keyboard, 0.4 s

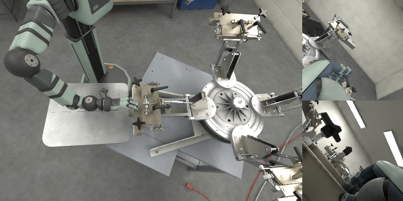R 12 660 271, 81 59 -1, 59 -81 1, 4, tips 14 28 104, 18 44 106, 3 45 104, -11 43 103. L 154 321 618, -71 -6 -70, -66 -30 69, 81, tips 13 10 103, 18 -89 104, 3 -89 105, -11 -90 102. Camera 723, 11 90 41, 99 -12 0

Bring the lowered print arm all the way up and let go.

R> d17 r65 j1 x4 thumb 0 1 -1 index 0 1 1 middle 0 1 1 ring -1 1 1 L> a1 s1
